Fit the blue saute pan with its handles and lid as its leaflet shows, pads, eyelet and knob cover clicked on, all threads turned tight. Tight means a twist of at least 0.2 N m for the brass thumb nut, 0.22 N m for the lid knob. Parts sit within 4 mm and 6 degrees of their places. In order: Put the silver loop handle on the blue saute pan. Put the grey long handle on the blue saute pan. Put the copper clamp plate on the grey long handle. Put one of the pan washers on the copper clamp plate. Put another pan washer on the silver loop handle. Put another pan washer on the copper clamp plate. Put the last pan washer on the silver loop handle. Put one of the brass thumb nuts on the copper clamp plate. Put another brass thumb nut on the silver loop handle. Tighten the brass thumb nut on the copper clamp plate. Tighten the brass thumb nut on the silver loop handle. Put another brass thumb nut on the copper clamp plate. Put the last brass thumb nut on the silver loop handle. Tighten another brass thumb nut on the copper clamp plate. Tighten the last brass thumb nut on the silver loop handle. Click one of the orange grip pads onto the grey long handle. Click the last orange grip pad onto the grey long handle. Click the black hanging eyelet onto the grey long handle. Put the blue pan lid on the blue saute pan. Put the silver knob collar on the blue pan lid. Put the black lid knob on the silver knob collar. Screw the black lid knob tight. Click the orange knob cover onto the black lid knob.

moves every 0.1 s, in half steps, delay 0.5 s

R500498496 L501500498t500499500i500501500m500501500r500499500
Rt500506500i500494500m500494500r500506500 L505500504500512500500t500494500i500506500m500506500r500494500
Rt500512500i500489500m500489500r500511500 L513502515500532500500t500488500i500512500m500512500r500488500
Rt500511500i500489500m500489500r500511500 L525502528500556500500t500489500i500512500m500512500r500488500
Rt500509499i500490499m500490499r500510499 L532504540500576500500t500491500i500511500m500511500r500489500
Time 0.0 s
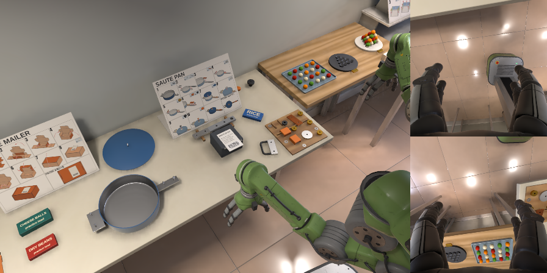C550 R689752525500600500407500463126t518426647i518574647m482574647r482426647e687707449 L526764382500600500593500537126t518574647i518426647m482426647r482574647e584729340

Rt500506500i500489500m500489500r500511500 L537504549500588500500t500494500i500511500m500511500r500489500e500502509
Rt500505500i500489500m500489500r500511500 L539504550501594498500t500495500i500511500m500511500r500489500e500502511
Rt500505500i500488500m500488500r500512500 L541506551501596498500t500495500i500511500m500511500r500489500e499500513
Rt500507500i500489500m500489500r500511500 L538506552503596499500t500493500i500511500m500511500r500489500e498500514
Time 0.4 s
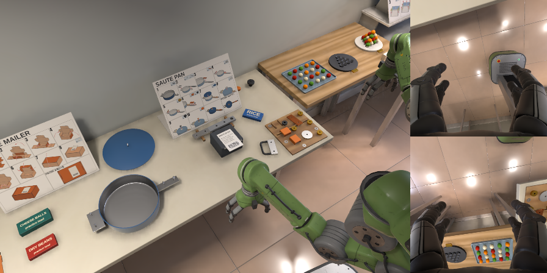C550 R688752525500600500407500463114t518435647i518565647m482565647r482435647e687707449 L528764384500600500597500522114t518565647i518435647m482435647r482565647e585729340

Rt500508500i500489500m500489500r500511500 L540506553503596499500t500492500i500511500m500511500r500489500e496502518
Rt500508500i500488500m500488500r500512500 L541504551501596498500t500491500i500512500m500512500r500488500e496502520
Rt500508500i500488500m500488500r500512500 L541504551500596500500t500491500i500512500m500512500r500488500e497500523
Rt500509500i500489500m500489500r500511500 L539504550502596501500t500491500i500511500m500511500r500489500e496502524
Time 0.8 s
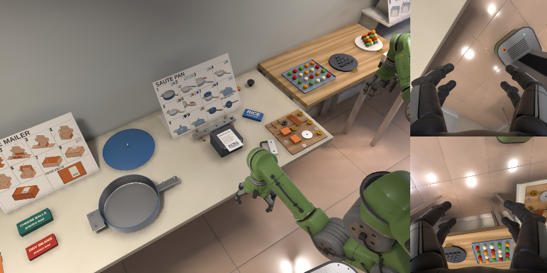C550 R689752525500600500407500463093t518443647i518552647m482552647r482448647e687708449 L536765395500600499591500459092t518556647i518448647m482448647r482552647e585729341

Rt500509500i500495500m500495500r500505500 L539504550503596499500t500492500i500505500m500505500r500495500e498500525
Rt500511500i500496500m500496500r500504500 L539504550501596498500t500490500i500504500m500504500r500496500e496496529
Rt500501499i500497499m500497499r500503499 L541504551501596498500t500499499i500503499m500503499r500497499e497496531
Rt500509498i500483496m500483496r500517496 L539506550501596498500t500491498i500517496m500517496r500483496e499498532
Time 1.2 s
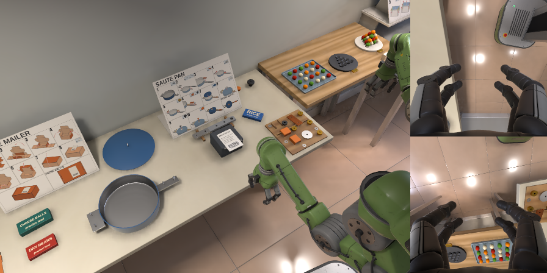C550 R689752525500600500407500463070t518453647i518539647m482539647r482461647e687707449 L545767406500600499543499410069t518547647i518462647m482462647r482538647e585728345

Rt500503500i500499500m500499500r500501500 L539506550503596499500t500497500i500501500m500501500r500499500
Rt500504501i500503501m500503501r500497501 L541504551502596501500t500496501
Rt500502501 L543504547502596501500t500496500i500500501m500500501r500500501
Rt500502500 L543504545503596499500t500497500i500497500m500497500r500503500
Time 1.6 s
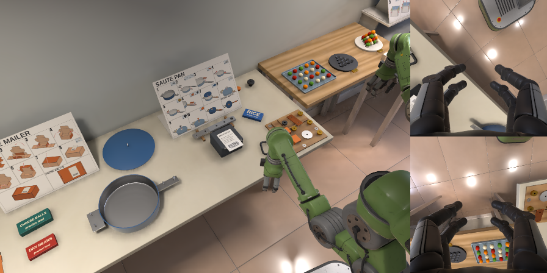C550 R689752525500600500407500463050t518465647i518531647m482531647r482469647e687707449 L553768417500600499473499404050t518535647i518469647m482469647r482531647e585728350

L545504542501594498500
L549504539501594498500
L552504536503596499500
L553504534503596499500
